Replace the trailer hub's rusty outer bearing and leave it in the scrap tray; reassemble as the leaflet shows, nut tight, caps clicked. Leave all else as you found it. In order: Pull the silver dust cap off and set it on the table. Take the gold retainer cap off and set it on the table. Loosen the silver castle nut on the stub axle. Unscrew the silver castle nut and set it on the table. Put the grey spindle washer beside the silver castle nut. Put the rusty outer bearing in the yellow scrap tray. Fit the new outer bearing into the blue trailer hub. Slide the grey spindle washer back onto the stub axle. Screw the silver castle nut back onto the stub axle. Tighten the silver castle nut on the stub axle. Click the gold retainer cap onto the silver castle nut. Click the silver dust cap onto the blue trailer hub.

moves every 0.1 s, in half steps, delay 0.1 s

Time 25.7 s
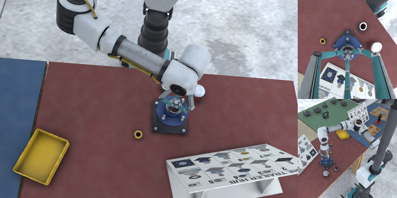C566 R543742355500600500597500524029t500480698i519511699m481511699e461666389

R502496501500380500500m539477480
R502496501500360500500
R503496503498350501500
R503496503498348501500
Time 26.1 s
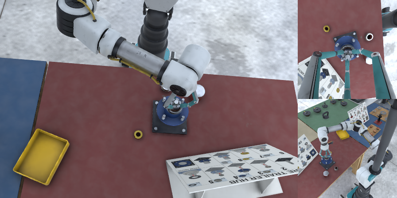C566 R543742355500600500567499574029t500480698i519511699m481511699e461668388

R503496503498348501500
R503496503501348502500
R503496503501348502500
R501496504500346500500
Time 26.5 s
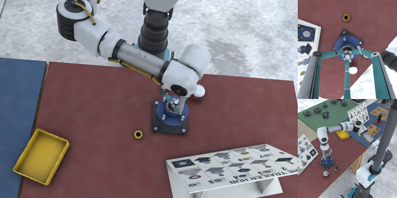C566 R544742355500600500491500600029t500480698i518511699m481510699e461671388

R501496504500346500500
R501496502500346500500m541478480
R501496502500348500500
R501496502500348500500
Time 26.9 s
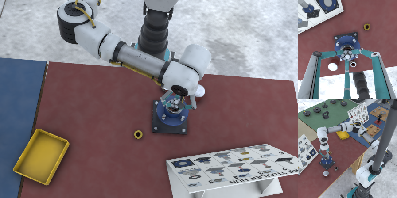C566 R544742355500600500419500559029t500480698i518511699m481510699e461674387

R501496502500348500500
R501496502500346500500
R501496502500346500500
R501496502500346500500
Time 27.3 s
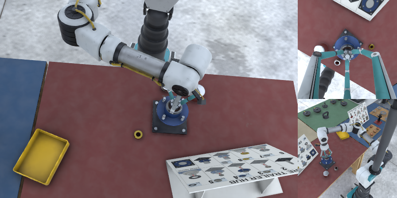C566 R544742355500600501402500480029t500480698i519511699m481510699e461677387

R500496500500348500500
R500496500500348500500
R500496500500348500500
R500496500500348500500
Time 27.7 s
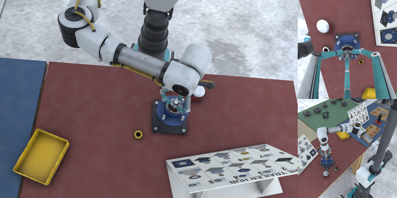C566 R544742355499600500449500414029t500480698i519511699m481510699e461678386

R500496500500348500500
R500496500500348500500t500527490i464480482m537481482
R500496500500358500500t500512496i483490494m517491494
R502496499500374500500t500499500i500500501m500500501
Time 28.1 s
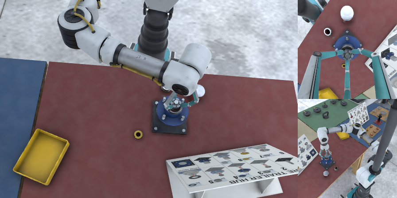C566 R544742355500600500529500404030t500480698i519511699m481511699e461680386

R502496499500410500500t500499500i500501500m499500500
R502496499500448500500t500499500i501501500m498501500
Rt500499500i501501499
R502498501t500497500i502501500m497502500
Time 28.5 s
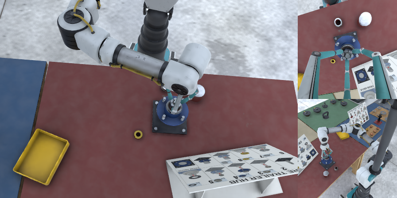C566 R544741355500600500570500429035t500476698i522513699m479511699e461681386

Rt500492500i506503499m494504500
Rt500491501i505503500
Rt500495501m496503500
R502498501501514502500
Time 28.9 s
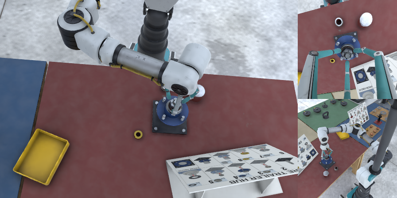C566 R543741355500600500571500430049t500468699i527515699m474515699e461681386

R502498501500554500500t500501500e502494499
R502498501500598500500
R502498501500628500500
R501498502500642500500
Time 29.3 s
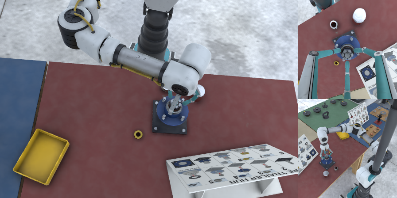C566 R544741355500600500546500411050t500468699i527516699m473516699e461680386

R502498501500648500500
R503498503500650500500
R503498503498650501500
R502498501498648501500
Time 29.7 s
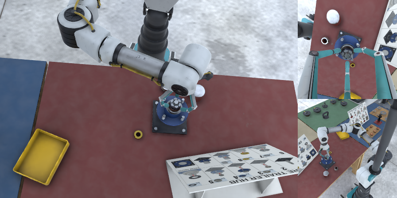C566 R544741355500600500468500405050t500468699i527516699m473516699e461679386

R502498501498648501500e499486502
R502498501500650500500
R502498501500650500500
R503498503500650500500
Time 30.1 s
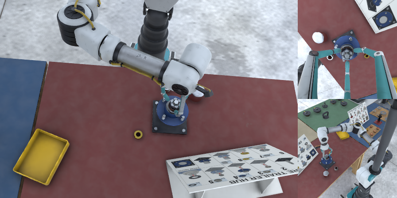C566 R544741355500600500409500458050t500468699i527516699m473516699e461677387

R502498501500648500500
R502500501500648500500
R501500502498650501500
R501498502498650501500
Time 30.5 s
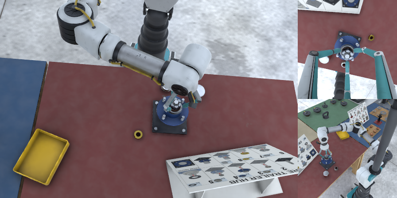C566 R544741355500600500407500537050t500468699i527516699m473516699e461675387

R503498503498650501500
R502496501500650500500e499480504
R502498501500650500500
R502498501500650500500
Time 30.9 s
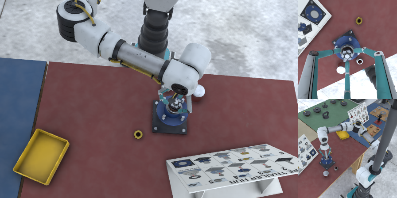C566 R544741355500600500464500593050t500468699i527516699m473516699e461673387

R502498501500648500500
R502498501500648500500
R502498501500648500500
R501498502500650500500
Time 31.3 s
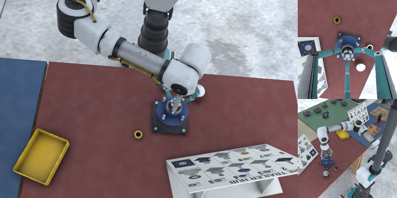C566 R544741355500600500544500590050t500468699i527516699m473516699e461669388

R503498503500650500500
R503498503500640500500t500503500i497498500m503498500
R502500501500610500500t500509500i493496500m508496500
R502498501500576500500t500511500i490494500m510494500
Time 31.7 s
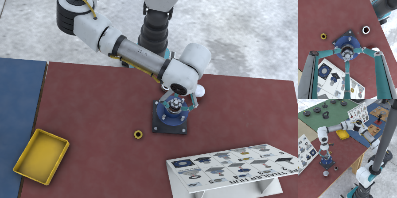C566 R544741355500600500595500532047t500470699i526515699m474515699e461667389

R502498501500542500500t500511500i490494500m510494500
Rt500501499i498499499m502499499
Rt500511496i484492494m515491494
Rt500522491i470484487m528483487
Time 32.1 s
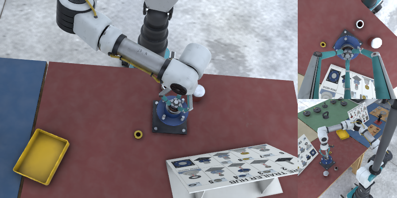C566 R544741355500600500600500507033t500477699i521511700m480512699e462665389

Rt500529489i462479482m536478482
hold
R502496501500468500500t500527490
R502496501500424500500
R502496501500382500500
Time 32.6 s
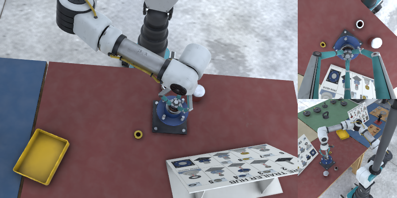C566 R544742355500600500600500509029t500480698i519511699m482511698e461666389

R502496501500362500500
R502496501500354500500
R502496501498352501500t500529488i461478480m539477480
R503496503498350501500i461477480
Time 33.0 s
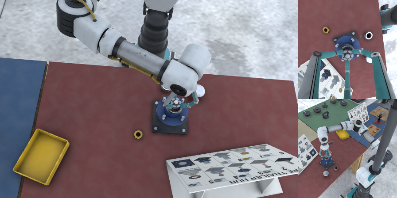C566 R544742355500600501564499577029t500480698i518511699m481511698e461670388

R503496503498350501500t500529489
R503496503501350502500
R502496501501350502500m540478480
R501496504500350500500
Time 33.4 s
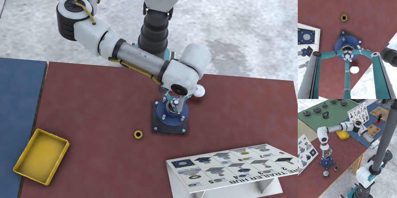C566 R544742355500600500498500600029t500480698i518511698m481511698e461672388

R501496504500350500500t500528490i462477481m539478481
R501496502500350500500t500527490i464478482m538479482
R501496502500350500500t500529489i461477480m540478480
R501496502500352500500
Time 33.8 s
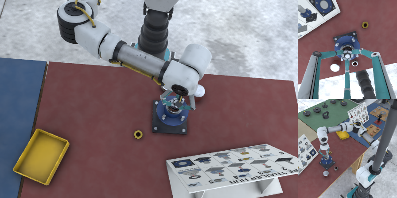C566 R544741355500600500425500567029t500480698i518511698m481511698e461674387

R501496502500352500500
R501496502500352500500
R501496502500350500500e498504501
R501496502500350500500
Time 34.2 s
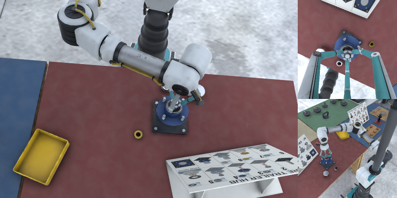C566 R544741355500600500400500492029t500480698i518511698m481511698e461676387

R500496500500350500500
R500496500500350500500
R500496500500350500500
R500496500500350500500
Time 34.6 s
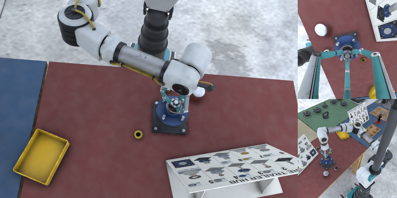C566 R544741355500600500438500421029t500480698i518511698m481511698e461677387

R500496500500350500500
R500496500500352500500
R502496499500352500500t500526491i464479483m536480483
R502496499500374500500t500512496i483490494m517491494
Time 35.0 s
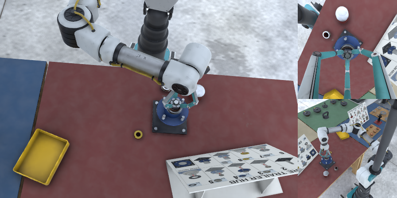C566 R544741355500600500516500401029t500480698i519511698m482511698e461679387

R502496499501406502500t500499500i500500501m500500501
R502496499501442502500t500499500i501501500m499500500
Rt500499500i501501500m499501500
Rt500499500i501501499m499501499
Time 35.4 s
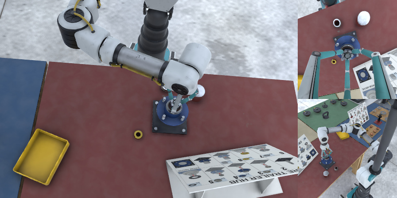C566 R544741355500600500568500427033t500477698i521512700m480511699e461680386

Rt500497500i502501500m497502500
Rt500492501i506503500m494504501
Rt500492501m494504501
Rt500496501
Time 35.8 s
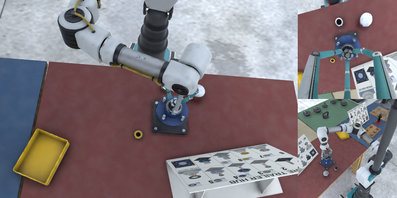C566 R543741355499600500572500430045t500471699i525515699m476514699e462680386

R503498503500514500500
R503498503500554500500
R503498503500596500500t500499500
R502498501500628500500t500499500
